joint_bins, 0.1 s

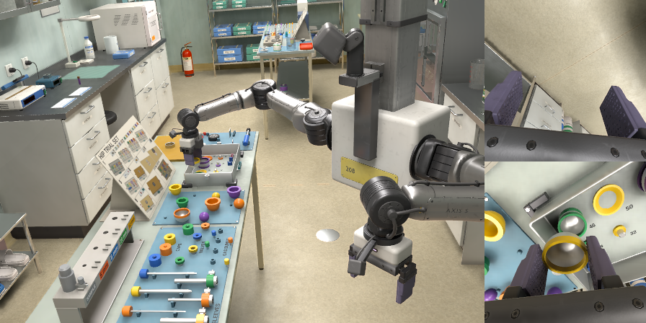R joints 73 107 -82 91 95 -81 49, 263 -721 103, 0 0 -100, -91 -42 0, 48. L joints 117 57 -104 95 105 -97 37, 525 358 264, 0 0 -100, 0 -100 0, 94. Torso joints 290. Base. Camera 1147 779 864, -55 -73 -42, -77 63 -8

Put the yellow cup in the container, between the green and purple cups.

128 131 123 121 131 133 100 105 128 128 128 128 128 128 128 255 128 128 128 128
